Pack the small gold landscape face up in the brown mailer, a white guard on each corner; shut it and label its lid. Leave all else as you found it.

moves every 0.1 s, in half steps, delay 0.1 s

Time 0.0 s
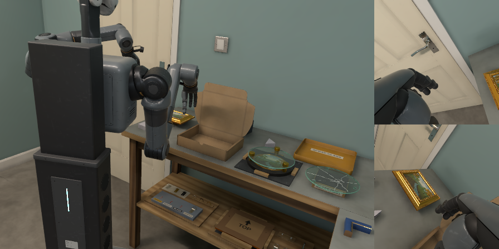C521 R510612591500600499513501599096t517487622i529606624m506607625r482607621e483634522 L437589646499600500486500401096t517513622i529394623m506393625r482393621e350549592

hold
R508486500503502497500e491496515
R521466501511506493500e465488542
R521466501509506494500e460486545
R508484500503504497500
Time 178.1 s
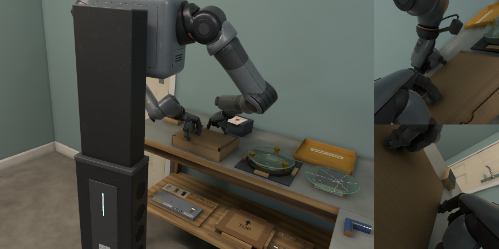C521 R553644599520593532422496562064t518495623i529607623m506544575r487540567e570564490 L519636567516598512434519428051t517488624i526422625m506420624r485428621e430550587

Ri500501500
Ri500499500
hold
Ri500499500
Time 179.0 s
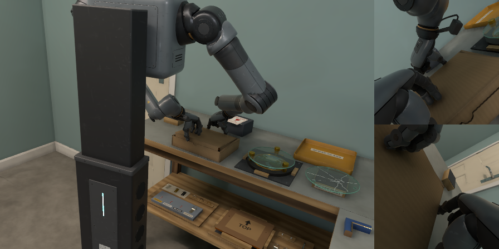C521 R553644599520593532422496562063t518494623i529604624m506544575r487540567e570564490 L519636567516598512434519428051t517488624i526422625m506420624r485428621e430550587

hold
hold
Ri500505498 L498502500493500506500
Ri500505498 L498502499489500513500
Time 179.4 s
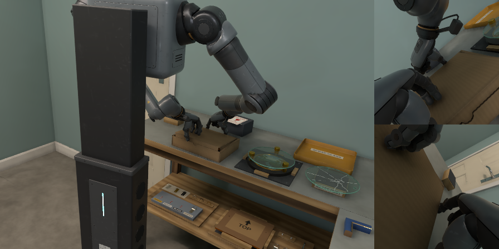C521 R553644599520593532422496562064t518495623i529606623m506544575r487540567e570564490 L519636567515598512434519428051t517488624i526422625m506419624r485428621e430550587

Rt501500500i500500501 L498504499485500520500
L498508499481500523500
Ri500496502 L500510498480500526500i500498500m500501500r500496500e523480509
L501508498480500526500r499492500e529478507
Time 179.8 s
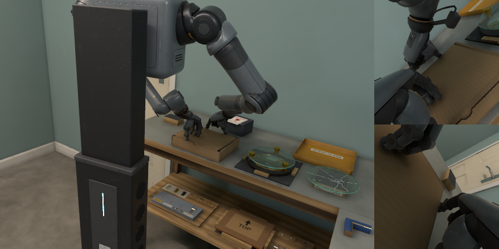C521 R553644599520593532422496562066t518494623i529609622m506544575r487540567e570564490 L519637566501600501432501426049t517487624i526422625m506420625r485428621e432547588

Ri500496501 L501508498482500525500e528482503
Rt501500500 L504510499483502523500e527484501
Ri500497501 L501510498486502518500
Ri500499500 L499514494489502513500i500499501
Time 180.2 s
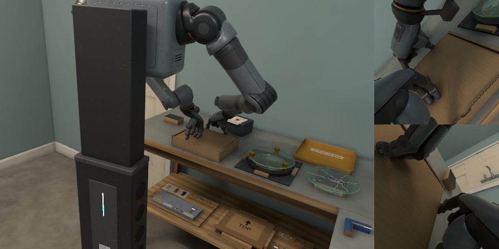C521 R553644599520593532422496562064t518494623i529605624m506544575r487540567e570564490 L519638566484598489433481428049t517487624i526421624m506420625r484420621e438543589

L496516493492502508500
Ri500499500 Li500498501
Ri500501500
Ri500502499
Ri500500499 Li500497501
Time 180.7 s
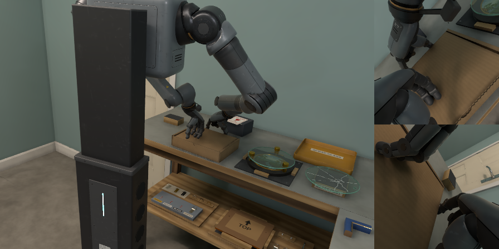C521 R553644599520593532422496562064t518494623i529605624m506544575r487540567e570564490 L519637567482597486434478428049t517486624i526421624m506420625r484420621e439542590

Ri500498500
Ri499496501
Ri500500501 Li500496502
Ri499495502
Ri499496501
Ri499492502 L496518491
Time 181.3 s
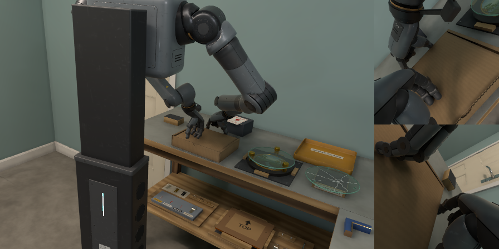C521 R553644599520593532422496562063t518494623i529603624m506544575r487540567e570564490 L519637567482597486434478428049t517486624i526421625m506420625r484420621e439541590

Ri499493502
Li500495500
Ri500495501
hold
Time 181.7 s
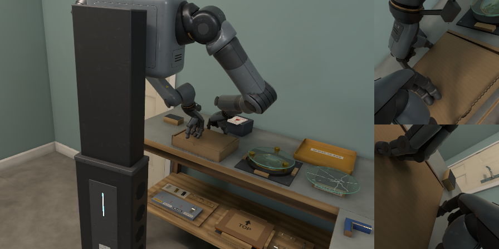C521 R553644599520593532422496562060t518493623i528596626m506544575r487540567e570564490 L519637567482597486434478428049t517486624i526421625m506420625r484420621e439541590

Rt502501500i500498500 Li501495500
hold
Ri500501500 Li501494501
Rt501500500
Rt501499500
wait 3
Ri500501500
Rt501504502i500500501
R505494503t500510502i500496500 L496502493
R509482510t499514501i499492499 L496482493i501493500
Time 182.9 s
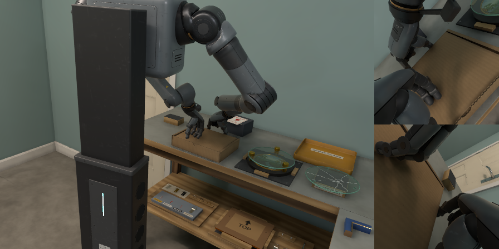C521 R553644599520593532422496562060t517494624i528598626m506544575r487540567e570564490 L519637566482597486434478429050t517486624i527420625m506420625r484420621e439541590

R509462512t499510499 L500460500497506505500i500496500
R504448507t499506499i500499498 L501444510498510507500i500503500e499454521
R501450504t500507499i500497498 L495454522496520509500i500505500e500448523
R500464500t500510500i499491500 L491478531492532510500e499454519
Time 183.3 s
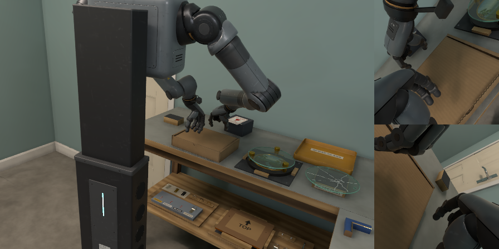C521 R554635601520593532422496562043t517507624i527589625m506544575r487540567e573562490 L518628567477596485431473433052t517486624i527416625m506420625r484420621e438536593

R500480500t500510500i499490500 L493494545490544511500i500503499e498454517
R500494502t500509500i499488500 L495498555488552509500
Rt500497500i500499500 L497498561488556503500
Rt500501499i500495499m500500499r500500499 L497498563491558496500
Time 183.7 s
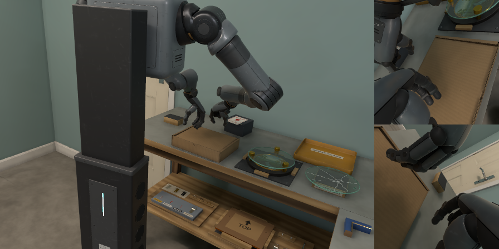C521 R554631601520593532422496562025t517519624i526576625m506544575r487540567e574561489 L516626577465593488415463463049t517486624i527420624m506420625r484420621e438526596

Rt500499500i500496500r500499500 L497498563494558491500
Rt500503500r500499500 L499498560497554486500
Rt500504500i500497500r500500501 L500498558502546483500e497476505
Rt500503500i500497500r500501500 L501498553503540481500e493480504
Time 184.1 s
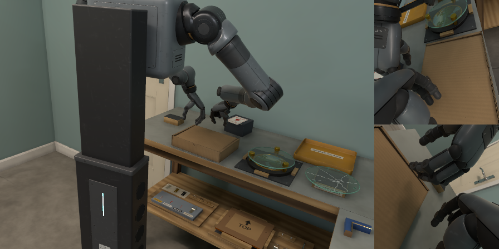C521 R554631601520593532422496562024t517518624i526573625m506544574r487540567e574560489 L516626591470595497405470502049t517486624i527420624m506420625r484420621e437519598

Rt500499500i500499500m500500501 L502498541502530485500
Rt500501500i500498500 L501498527504520491500
Ri500501500 L499500513503512495500
Rt500502500i500501500 L499500504501504498500
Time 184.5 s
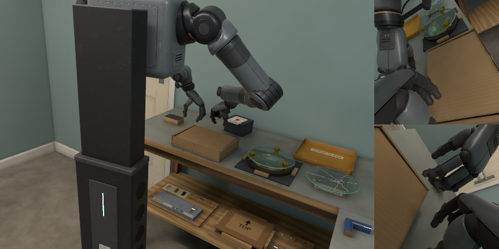C521 R554631601520593532422496562021t517520624i526571625m506544575r487541567e574560489 L517626599479598504405479521049t517486624i527420624m506420625r484420621e436516599

Ri500501500
hold
hold
L485500504
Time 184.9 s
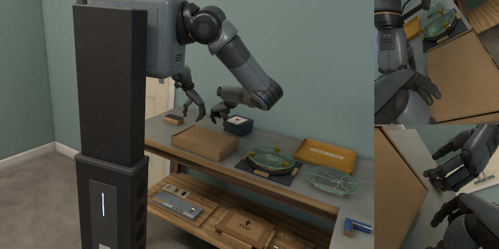C521 R554631601520593532422496562020t517521624i526572625m506544575r487541567e574560489 L517626599480598505405480522049t517486624i527420624m506420625r484420621e435517599

L464500511
L439502520
L422502524
L427502523499502502500e452480506
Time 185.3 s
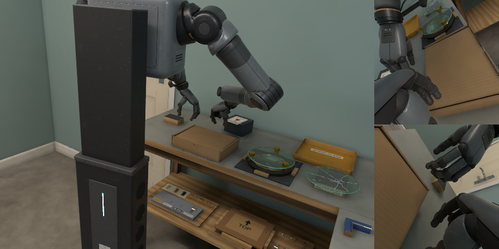C521 R554631601520593532422496562020t517521624i526572625m506544575r487541567e574560489 L507626603480598505405480522049t517486624i527420624m506420625r484420621e429515600

L446502516e470486504
L473500509e486490502
L490502502e492498500
L500500500
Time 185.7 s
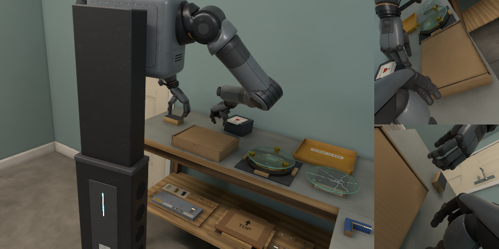C521 R554631601520593532422496562020t517521624i526572625m506544575r487541567e574560489 L497626606480598504405479523049t517486624i527420624m506420625r484420621e421512601

hold
hold
R496498501500500502500
R490498509505502505500
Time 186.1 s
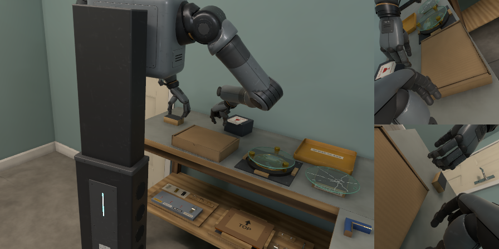C521 R554631601520593532422496562020t517521624i526572625m506544575r487541567e574560489 L497626606479598504405479523049t517486624i527420624m506420625r484420621e421512601

R480496520514504513500
R470492528520506522500
R462486539527510526500
R462480547535516530500
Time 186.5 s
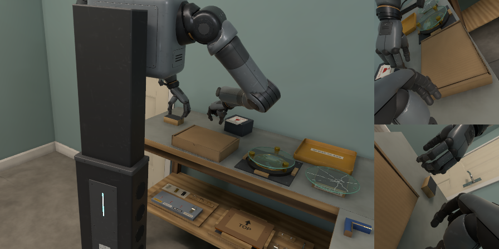C521 R549630607511590542426479564020t517521624i526572625m506544575r487541567e572562489 L497626605479598504405479523049t517486624i527420624m506420625r484420621e421512601

R470474551538524536500
R482468552542534537500
R500470548542542537500
R518476539540550535500e461528502
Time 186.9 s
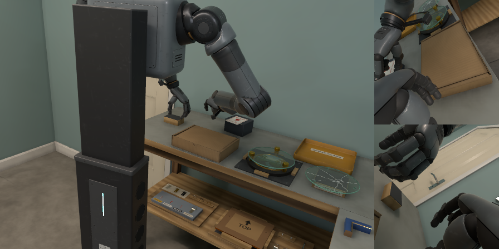C521 R543623619501575566450443566020t517521624i526572625m506544575r487541567e566568490 L497626606479598504405479523049t517486624i527420624m506420625r484420621e421512601

R536484526535558532500e457528501
R550498510528564528500e457526501
R558512493519566524500e461522502
R558526477510566522500e461520502
